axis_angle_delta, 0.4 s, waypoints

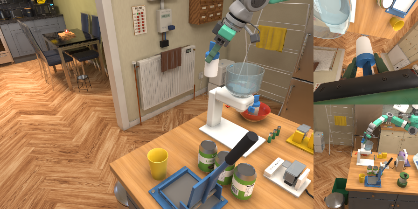R 634 163 389, 44 22 -87, -45 89 0, 47. Base. Camera 160 761 640, 70 -51 -51, -61 -79 -5

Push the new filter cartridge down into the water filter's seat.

position: -4.9 -7.7 3.3; rotation: -0.02 0.16 0.99 2.9; gripper: 3.7
base: 0.0 0.0 0.0
